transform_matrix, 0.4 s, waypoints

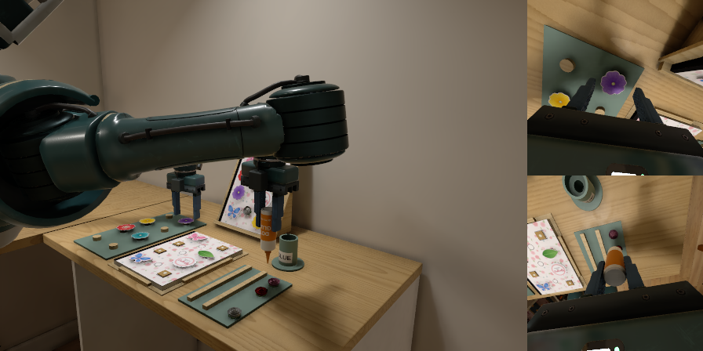R 434 -267 149, 1 0 -100, -1 -100 0, 30. L 577 158 37, 0 -1 -100, 16 -99 1, 66. Base. Camera -149 -717 419, 76 61 -23, 63 -78 2
right matrix: 1.000 -0.006 0.008 0.434 -0.006 -1.000 0.002 -0.267 0.008 -0.002 -1.000 0.149; gripper: 0.030
left matrix: 0.987 0.159 0.000 0.577 0.159 -0.987 -0.007 0.158 -0.001 0.007 -1.000 0.037; gripper: 0.066
base: 0.000 0.000 0.000

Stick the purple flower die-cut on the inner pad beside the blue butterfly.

right matrix: 1.000 -0.007 0.007 0.434 -0.007 -1.000 0.003 -0.267 0.007 -0.003 -1.000 0.149; gripper: 0.025
left matrix: 0.989 0.150 0.000 0.579 0.150 -0.989 -0.007 0.161 -0.001 0.007 -1.000 0.034
